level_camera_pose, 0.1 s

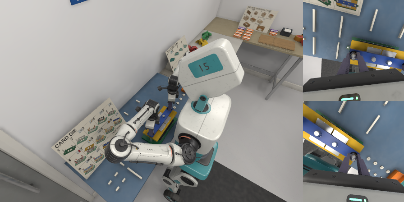R 148 881 716, 0 100 0, 13 0 99, 27. L 13 881 512, 0 100 0, 22 0 98, 27. Base. Camera 1896, 1 75 66, 100 -2 0
R537720429500600500513500599027 L503720378500600500522500598027 B500500500

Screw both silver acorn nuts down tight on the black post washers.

R537720429500600500555500583000 L503720378500600500563500578000
